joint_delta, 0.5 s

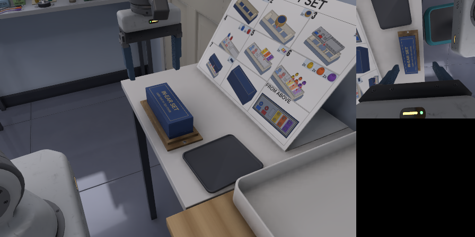R joints -23 -1 122 0 59 116, 399 140 152, 0 0 -100, -100 6 0, 90. Torso joints 344. Camera 225 -323 417, 34 69 -64, 89 -46 -2

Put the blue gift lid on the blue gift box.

done
